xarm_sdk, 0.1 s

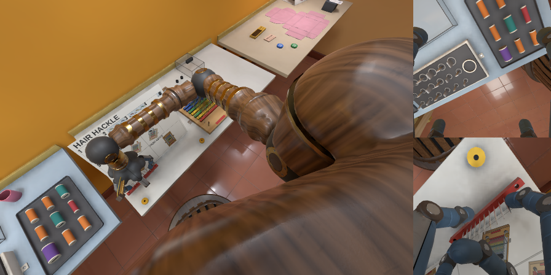R 407 109 74, 0 0 -100, 95 30 0, 0, tips 0 -30 178, 59 0 181, 0 -26 114, -59 0 181. L 413 621 336, 0 0 -100, 50 -87 0, 195, tips 0 110 179, 110 0 179, 0 -110 179, -110 0 179. Base. Camera 89 -33 767, 40 -27 -88, -56 -83 0
right.set_servo_cartesian([406.9, 109.0, 73.5, 180.0, -0.1, 107.6])
right.set_gripper_position(0)
right.move_thumb(0.0, -29.7, 178.4)
right.move_index(58.7, 0.0, 180.7)
right.move_middle(0.0, -25.9, 113.5)
right.move_ring(-58.7, -0.1, 180.8)
left.set_servo_cartesian([413.3, 621.3, 335.8, 179.8, 0.0, 29.9])
left.set_gripper_position(850)
left.move_thumb(0.0, 109.7, 178.8)
left.move_index(109.8, 0.0, 178.8)
left.move_middle(0.0, -109.8, 178.8)
left.move_ring(-109.8, 0.0, 178.8)
base.move(0.0, 0.0, 0.0)

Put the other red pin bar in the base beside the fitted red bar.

right.set_servo_cartesian([406.4, 109.7, 93.9, 180.1, -0.1, 107.6])
right.move_thumb(0.0, -29.8, 178.5)
right.move_index(47.4, 0.0, 178.9)
right.move_middle(0.0, -26.0, 113.3)
right.move_ring(-47.3, -0.1, 178.9)
left.set_servo_cartesian([413.2, 621.4, 335.6, 179.8, 0.0, 29.9])
base.move(0.0, -0.2, 0.0)
